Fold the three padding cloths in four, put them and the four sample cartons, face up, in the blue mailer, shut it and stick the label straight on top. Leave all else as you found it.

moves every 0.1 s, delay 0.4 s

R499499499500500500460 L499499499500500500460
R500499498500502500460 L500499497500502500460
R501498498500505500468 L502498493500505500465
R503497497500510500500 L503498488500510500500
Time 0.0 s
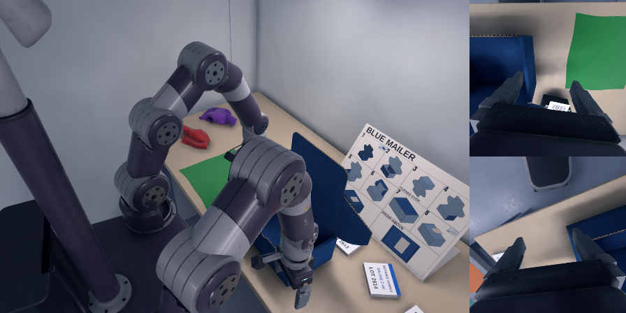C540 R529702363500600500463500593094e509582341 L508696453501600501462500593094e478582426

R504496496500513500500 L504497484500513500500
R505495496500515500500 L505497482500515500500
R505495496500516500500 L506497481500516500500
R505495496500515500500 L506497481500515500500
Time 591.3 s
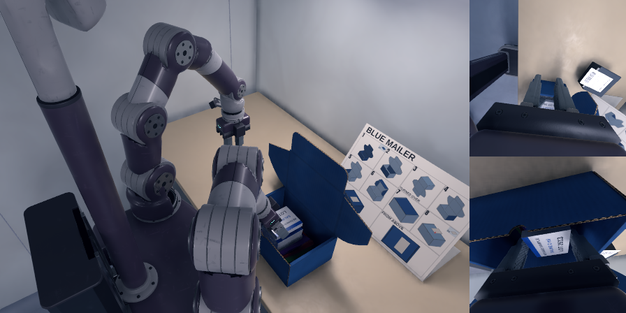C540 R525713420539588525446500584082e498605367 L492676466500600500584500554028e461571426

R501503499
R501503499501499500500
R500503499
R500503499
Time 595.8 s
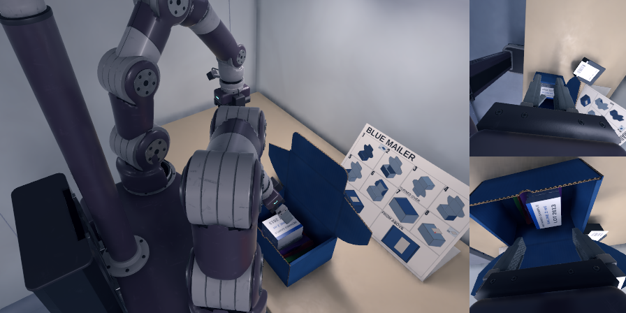C540 R526692420539588526446500584094e498584367 L492651466500600500584500554028e461546426

R522479475490489507500 L515504502
R520481477491489506496 L513503502
R518483479492487504500 L511502501
R517485481493485502496 L509502501
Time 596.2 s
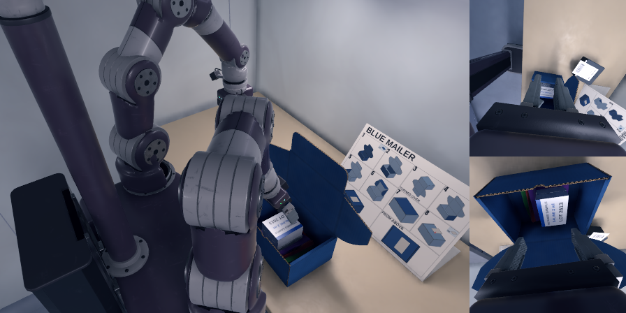C540 R530688415534591522440503580090e503576366 L495652467500600500584500554028e464547428

R516485482494484502500 L507502500
R516485482495484502496 L507501500
R516487483495484502500 L508501500
R515488484495484501496 L507502499
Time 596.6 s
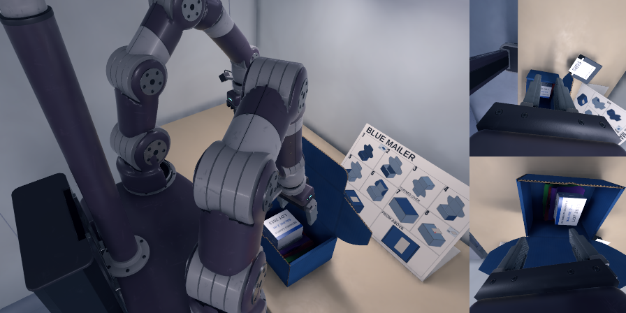C540 R539679405521596515425506566082e513562368 L502654468500600500584501554028e468549430

R514489485495484501500 L506502500
R514489485495484502496 L506501500
R513489487495484502500 L507501499
R513491489495484502496 L507502500
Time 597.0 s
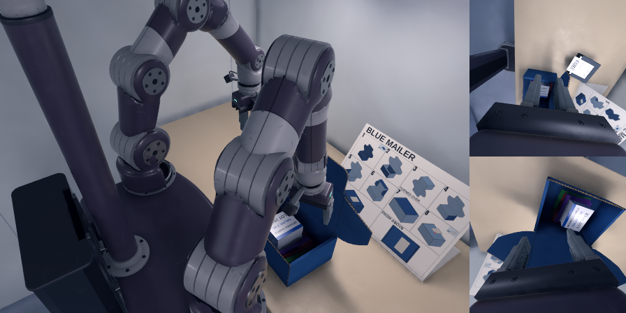C540 R546673397515598512411508546074e521554365 L505655469500600500584500554028e470551431

R514492490495484502500 L507502501
R515493490495484502496 L508502500
R515494491496484501500 L508503500
R515494493498484501496 L507503500
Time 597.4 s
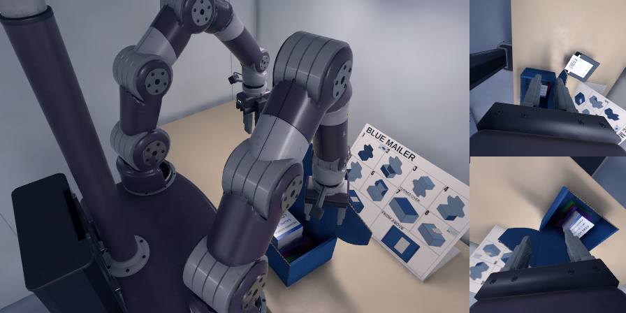C540 R552669391509599508403507522066e524551360 L508656469500600500584500554028e472552432

R516494493499484501500 L507502500
R518495494498484501496 L508502500
R518496497498483501500 L509504500
R518497500498483501496 L511505501
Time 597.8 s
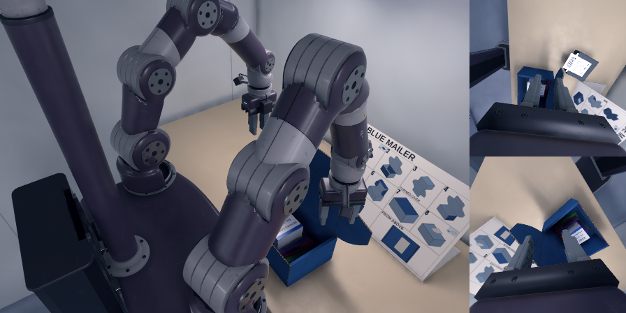C540 R557666388505600504400505500058e528551357 L512657469500600500584500554028e475554433

R519498504498484501500 L513506501
R519499508499485501496 L515508501
R518502510500487500500 L516510502
R515505509500491499496 L514510502
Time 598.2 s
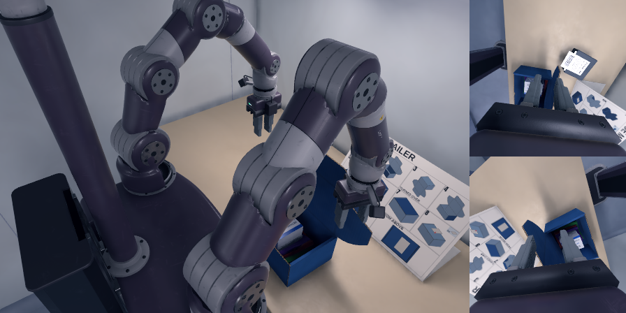C540 R566664385502600502404502471050e532553355 L516659470500600500584500554028e478556435

R508504505500496499500 L508506500
R502500501500499499496 L502501499
hold
R498499498501500500496
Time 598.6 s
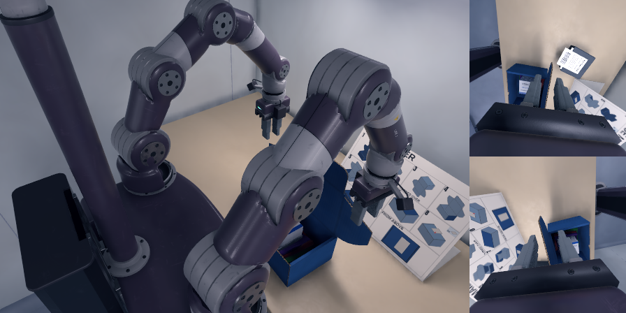C540 R574664388500600500413500452042e537557357 L522663471500600500584501554028e483561437

hold
hold
R500499500
hold
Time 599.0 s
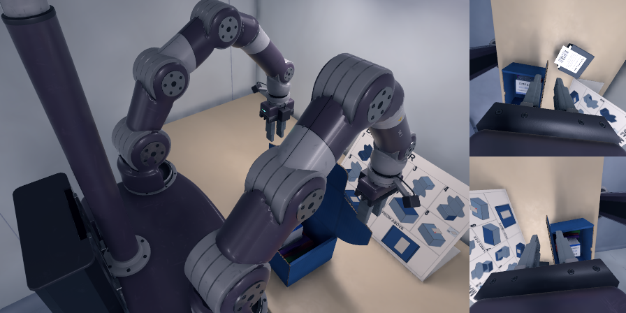C540 R577665390500600499416500446034e538559359 L525665471500600500584500554028e485562437

R499501499 L499501499
R499504498500500500497 L498504499501500500500
R499508498 L499508499
R500512499 L499512498
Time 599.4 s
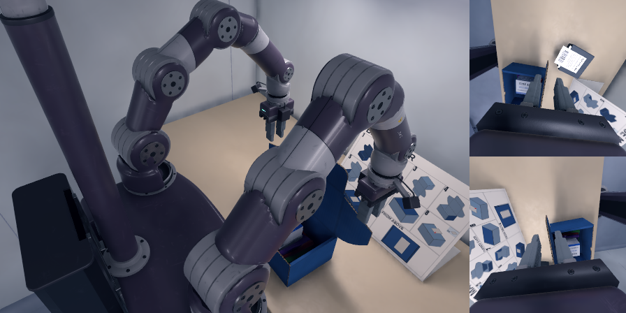C540 R577665390500600500416500446030e538559358 L525665471500600500584500554028e485563437

R500515499 L499515498
R499515498 L498516499
R499514498 L498515499
R499514498 L498515498
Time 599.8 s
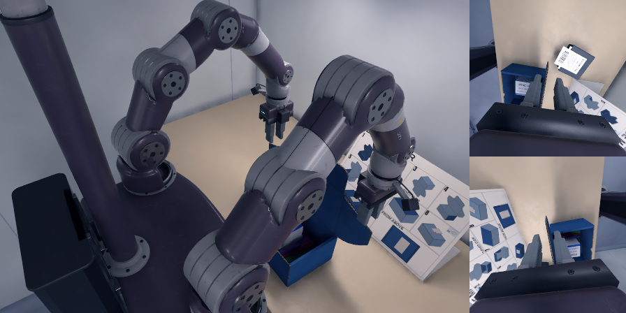C540 R577667389500600500416500446027e539560359 L525667471500600500584500554028e486564438

R499513498 L498513498
R500510498 L499510499
R499506498 L499506499
R499502499
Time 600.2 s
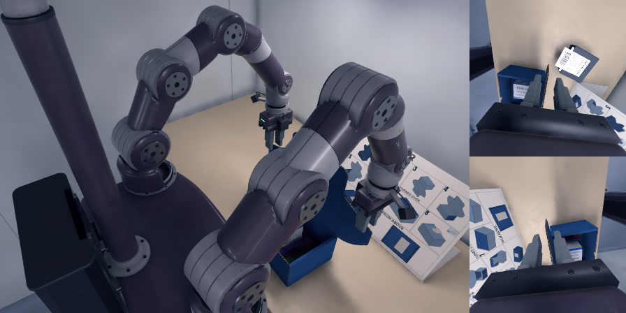C540 R577674389500600500416500446027e542564361 L525674471500600500584500554028e488567439

hold
hold
hold
hold
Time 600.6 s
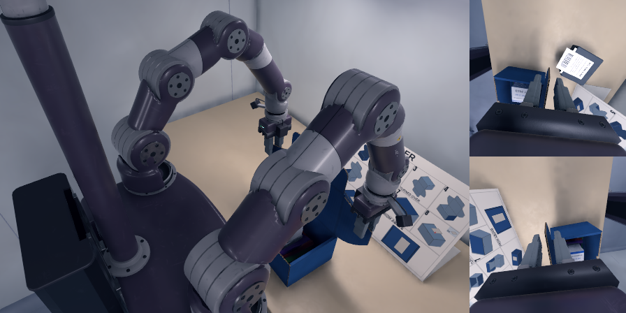C540 R577679389500600500416500446027e544567362 L525679471500600500584500554028e489570441

R499499499500500500497 L499499499500500500497
R499499499500500500496 L499499499500500500496
L499499499500500500497
R500499499500500500497
L500499499500500500497
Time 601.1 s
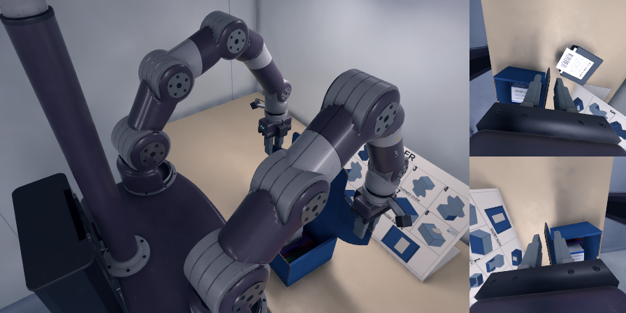C540 R577679389500600500416500446027e544567362 L525679471500600500584500554028e489570441

R499499499500500500497
L499499499500500500497
R499499499500500500497
L499499499500500499497
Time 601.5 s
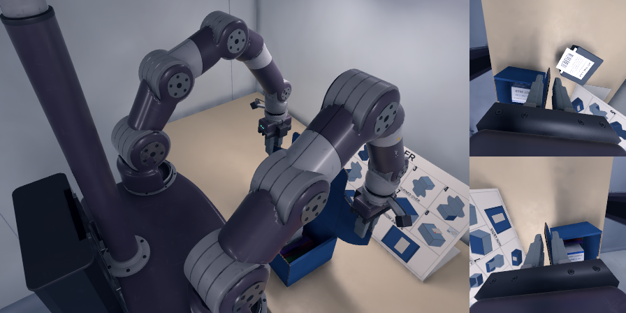C540 R577679389500600500416500446020e544567362 L525679471500600500584500554022e489570441

R499499499500500500497
L499499499500500500497
R499500499500500499497
L500499499500500500497
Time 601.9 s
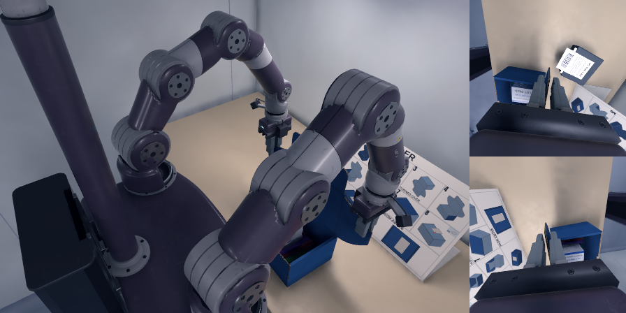C540 R577679389500600500416500446014e544567362 L525679471500600500584500554016e489570441

R499500499500500500497
hold
hold
hold
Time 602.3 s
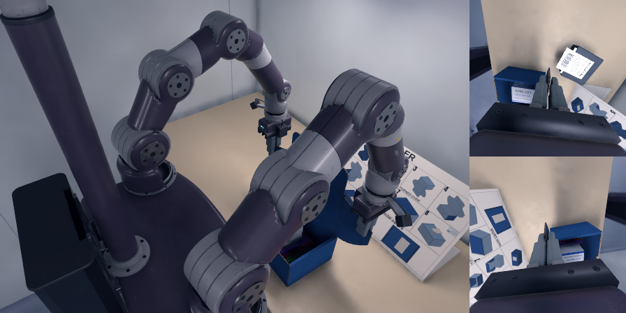C540 R577679389500600500416500446007e543567362 L525679471500600500584500554010e489570441

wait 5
R498500499500502500500 L498499498501497500500
R496500497500505500500 L496499496501494500500
R494500496501508500500 L494498495500491500500
R492500495501511500500 L493498494500489500500
R492500495500512500500 L493498493500488500500
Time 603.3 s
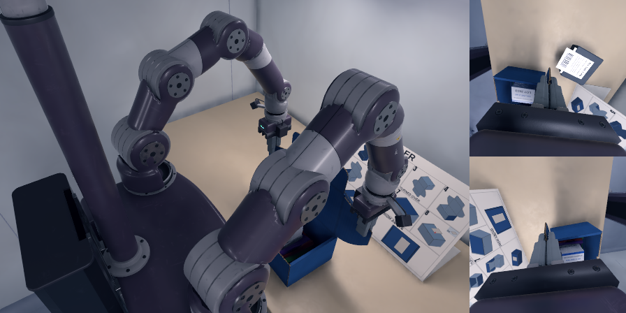C540 R577679389500600500416500446006e544567362 L525679471500600500584500554007e489570441

R491500495500512501500 L492499493500488500500
R491500496500512501500 L493499493499488500500
R491500496499512500500 L494499493499488500500
R491500497499512500500 L494498493500488501500
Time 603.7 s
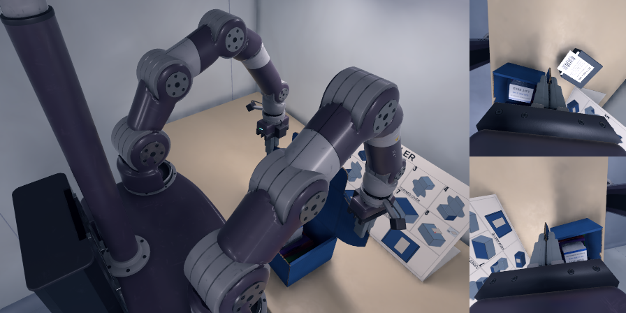C540 R575679388500600501410501457006e543566362 L523679469500600501577499564007e488569440

R490500497500512500500 L494498492500488501500
R490500498500512500500 L495499491500488500496
R491500498500511500500 L495499491500488500500
R492500499500509500500 L496499493500490500500
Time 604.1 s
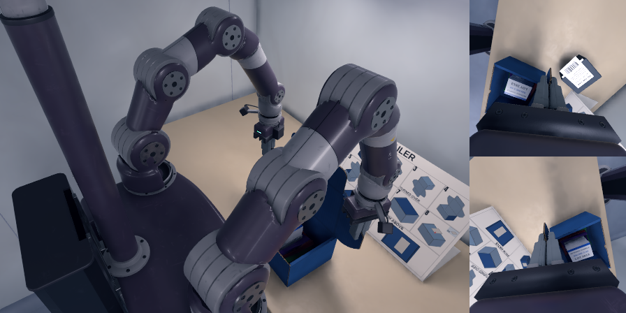C540 R572679386500600500403500474006e541564361 L520679467501600500564499577007e487567439

R494500499500506501500 L498498495499493500508
R497500499500503501500
hold
L500499498
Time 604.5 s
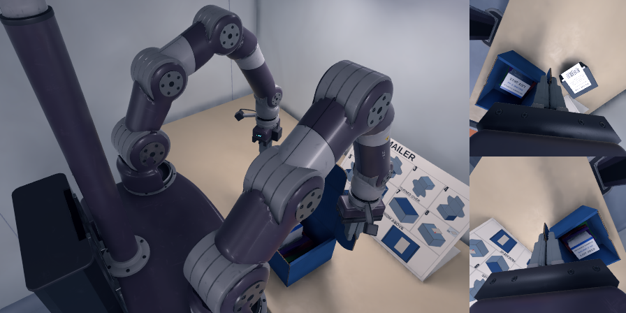C540 R568679385501600501400501492006e540563361 L517679464500600501548499588006e486566437

hold
hold
hold
R497500500499503500500 L499499496500497499500
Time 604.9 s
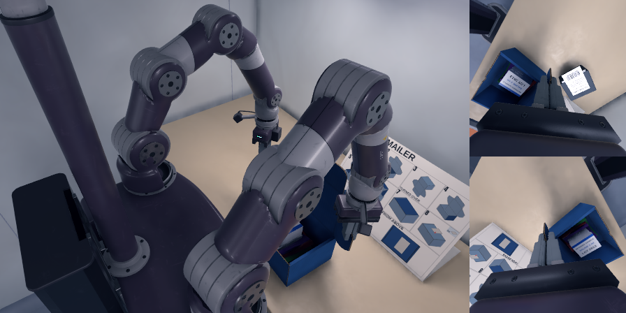C540 R567679385500600501400500499006e539563362 L517679463499600501543500590006e486566437

R494500500499506500500 L498499494500494499500
R492500500500509500500 L497498492500491500500
R490500500500512500500 L497498490500488500500
R489500501499513500500 L497498489500487500500
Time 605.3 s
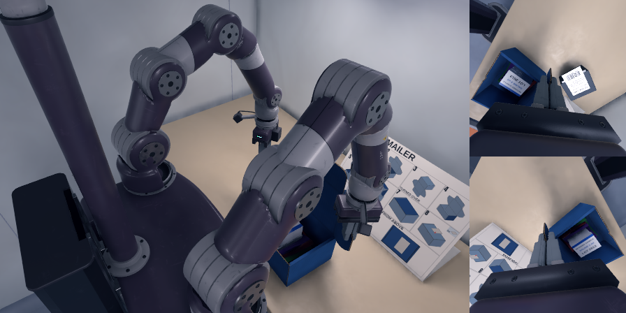C540 R567679385500600501400500499006e539563361 L517679462500600500542500591007e486566437

R489500501499513500500 L498499489499487500500
R490500502500513500500 L498499490499486499500
R490500502500513500500 L498499489500486499500
R490500502500513500500 L499498489500487500500
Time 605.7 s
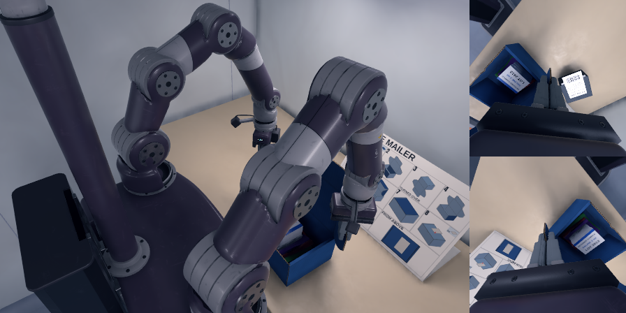C540 R563679386500600500401500515006e538562362 L516679459500600501527499596007e485565435

R490500503500514500500 L500498489500487500500
R491500504500514500500 L500499489500486500500
R491500504500513500500 L500499490500487500500
R491500504500513500500 L501499490500487500500
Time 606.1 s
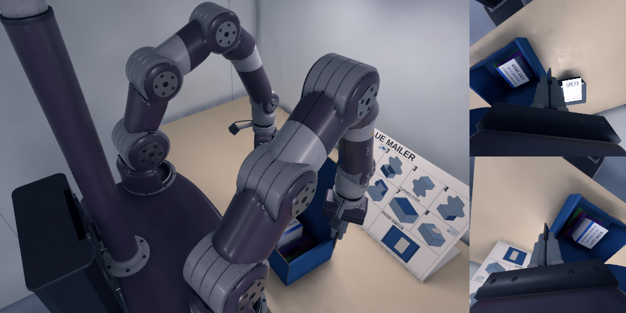C540 R559679387500600499406500535006e536561363 L515679455501600500506500600007e485563433

R491500505500513500500 L501498490500487500500
R491500505500513500500 L501498490499487500500
R492500505500513500500 L502499490499487500500
R492500506500513500500 L503499490500486499500
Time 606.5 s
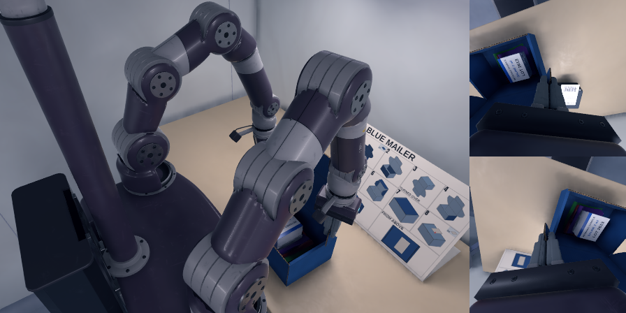C540 R556679388500600499415500552006e533561365 L515679451500600501488499599007e485563431

R493500506500513500500 L503498490500486499500
R493500506500513500500 L504498490500487500500
R493500507500513500500 L504499491500487500500
R494500507501513500500 L505499491500487500500
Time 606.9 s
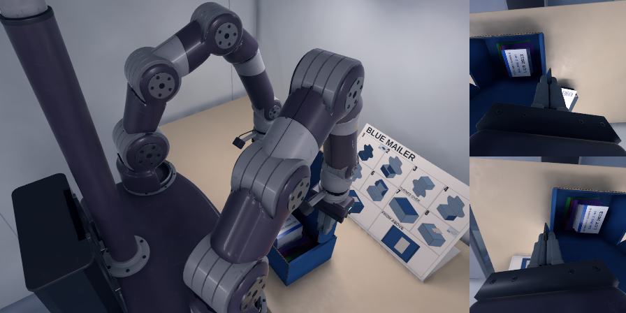C540 R552679391500600499429501571006e531561367 L516679447500600500465500594007e486562429

R494500507501513500500 L505498491500487500500
R494500508500513500500 L505498492500487499500
R495500508500513500500 L506498492500487499500
R496500508500513500500 L506498492500487500500
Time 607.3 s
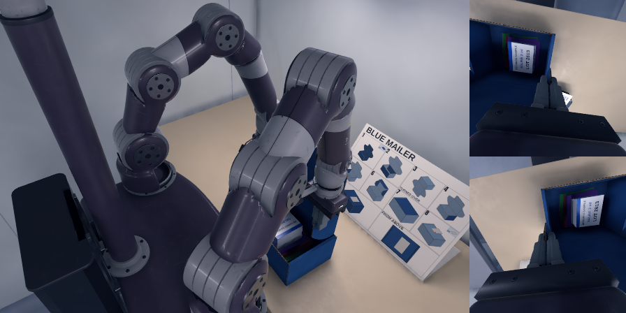C540 R549679394500600499445501584006e529561368 L518679443500600500446500584007e487562426

R496500508500513500500 L506499493500487500500
R497501506501511500500 L505499494500489499500
R498501505501507500500 L504498496500493499500
R499500502500503500500 L502498497500496500500
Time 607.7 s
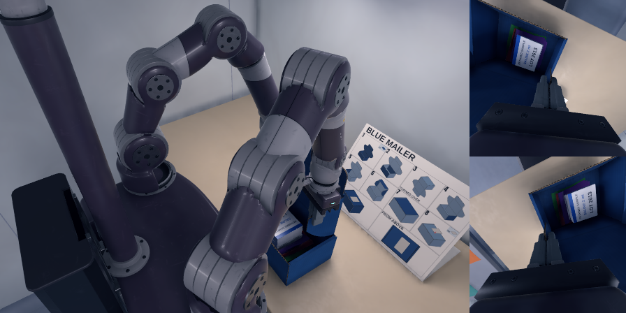C540 R548679398500600499464501593006e528561370 L520679440500600500430500571007e488562424

R499500500
hold
hold
R499501499500500500540 L499498499501501500540
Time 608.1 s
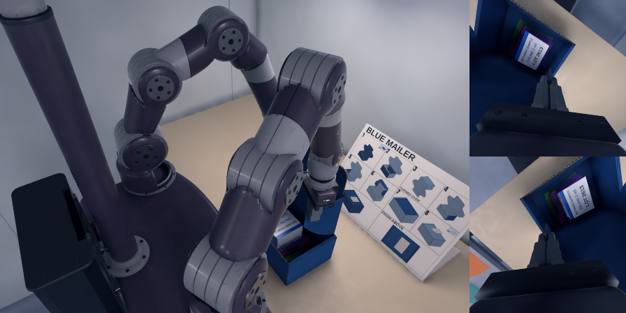C540 R547679401500600500477500597006e527562372 L522679438500600500421500561007e490563423

R499501499500500500540 L499498499501501500540
R499500499500499500540 L499499499500500499540
R500499499500499500533 L499500499500500500533
L499499499
hold
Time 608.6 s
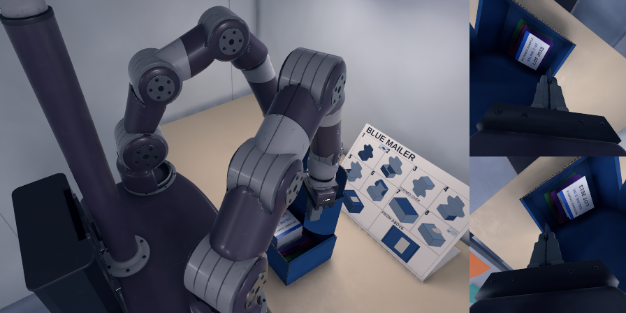C540 R547679401500600499478501598012e527562372 L523679438500600500420500560012e490563423

hold
hold
hold
hold
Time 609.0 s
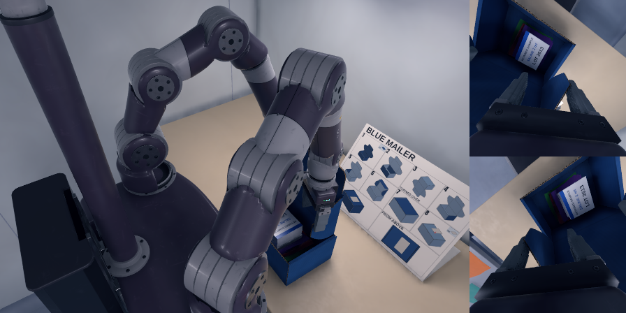C540 R547679401500600499478501597075e527562372 L523679438500600500420500561076e490562423

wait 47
R499499500 L500499499
R500499501 L501499500 B499500500
R502499502 L502500502 B497499500
R503500502 L503500503 B495499500
R503499503 L504499503 B494499500
R504499504 L504499504 B492499500
R506499506 L505499505 B491498500
R506499507 L507499506 B490498500
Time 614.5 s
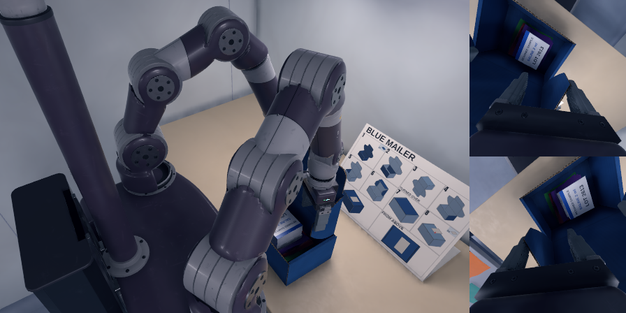C540 R547679401500600499477501597075e526563372 L523679438500600500420500561076e490563422

R507499507 L508499507 B489498500
R509499508 L508499508 B487497500
R509499509 L509499509 B486497500
R509500509 L509499509 B486497500
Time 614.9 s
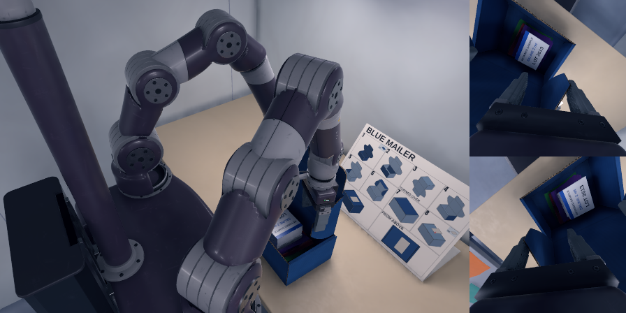C540 R547679401500600499477501597075e525564370 L523679438500600500421500561076e488564421

R509499510 L510499510 B486497501
R510499511 L510500510 B485497501
R511499511 L511499510 B484497500
R511500510 L511499511 B484497500
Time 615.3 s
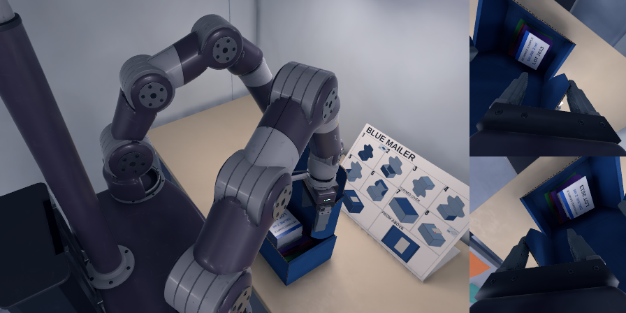C540 R547679401500600499477501597075e523566368 L523679438500600500420500561076e486566419

R510500510 L510499510 B484497500
R510499511 L510499510 B484497500
R510499510 L511499510 B485497500
R510499510 L510499510 B485497500
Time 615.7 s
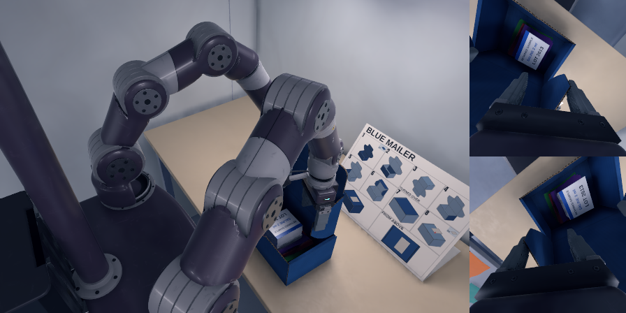C540 R547679401500600499477501597075e520570365 L523679438500600500420500561076e483569417

R510500510 L510499510 B485497500
R509500509 L509500509 B486497500
R508499508 L508500508 B487497500
R507499507 L508499507 B488498500
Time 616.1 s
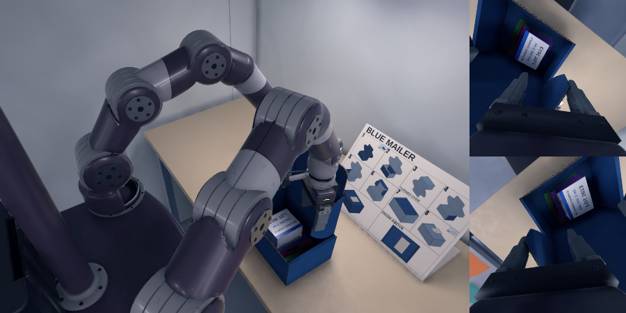C540 R547679401500600499477501597075e517574362 L522679438500600500420500561076e480572415

R507499506 L507499506 B490498500
R506500506 L506499506 B491498501
R505499506 L505499505 B492498501
R504499504 L504499504 B493499500
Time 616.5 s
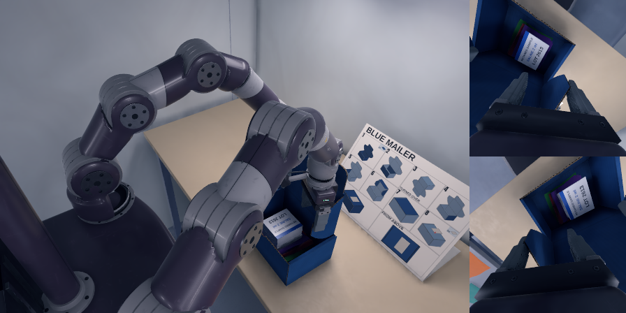C540 R547679401500600499477501597075e514578359 L522679438500600500420500560076e478575412

R503499502 L503499502 B495499500
R501499501 L502499501 B497499500
R500499501 B498500500
hold
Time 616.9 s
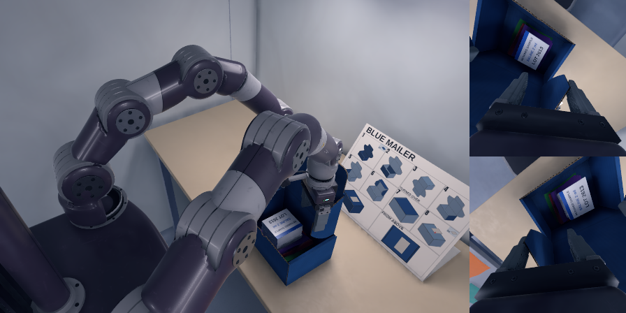C540 R546680401500600499477501597075e513582357 L522679438500600500420500560076e476578411

hold
L499499500
R500499499
hold
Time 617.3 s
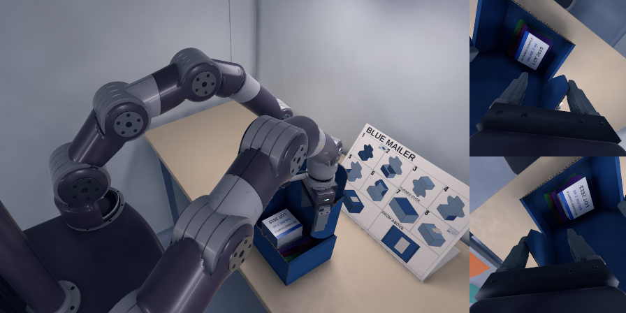C540 R546679401500600499477501597075e512583356 L522679438500600500420500560076e475579410

hold
R500499498500499500495 L499499499501502499495
R500498497500497500500 L498499500501504499500
R501498495500495501495 L497500501501506498495
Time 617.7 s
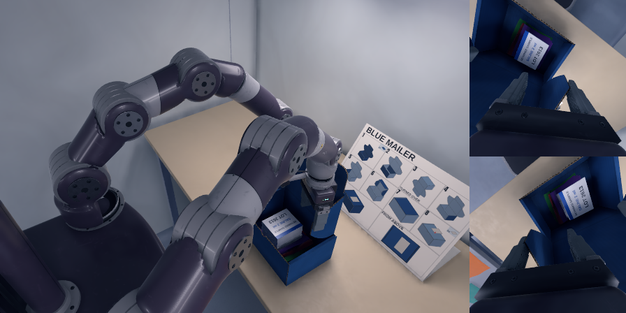C540 R546679401500600499477501597075e512583356 L522679438500600500420500560076e475579410

R502498494500494501500 L496500501502507497495
R502499495500493501495 L496500501502508497495
R502499495500493501500 L496499501502508497495
R502499494500493501495 L496499502503507497495
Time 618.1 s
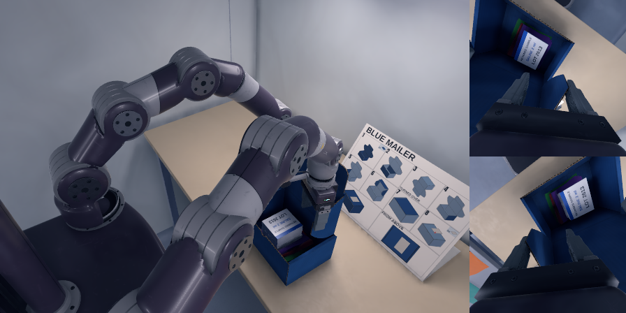C540 R547679401500600499474501597066e512583356 L522679438501600501423500564069e475578410

R502499494500493501500 L495500502504507497495
R502499494500493500495 L496499502504507496495
R501499495500493500500 L496499501503507496495
R500499496500495500495 L496499501502506497495
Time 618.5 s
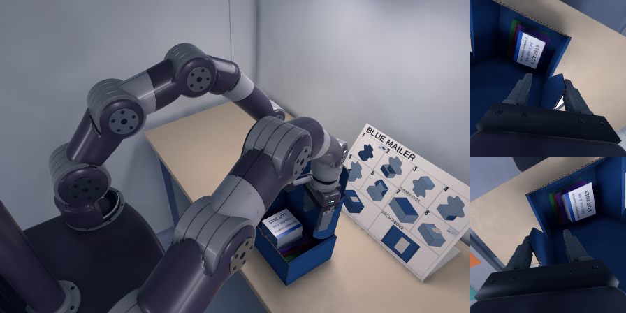C540 R548679399498600499464500593056e513582355 L520679439506600504431501573059e473576410

R500499496500496500500 L497499501502504498495
R500499497500498500495 L498499499501502499495
L499499499500500500495
R500499499500500500495 L500499499500500500495
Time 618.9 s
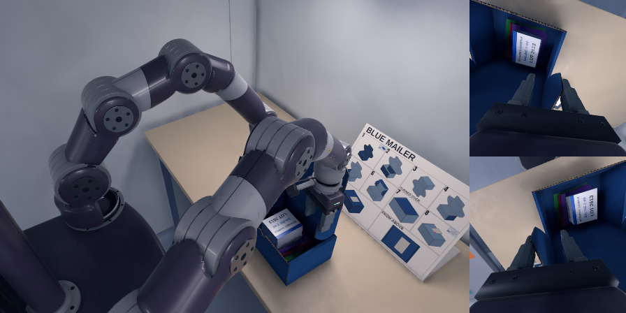C540 R549679397498600498454500589046e514582354 L519680441513599508440501580049e470574410

L500499499500500500495
R499499500500500500495 L499499499500500500495
L499499499500500500495
R499499499501500500495 L499499499500500500495
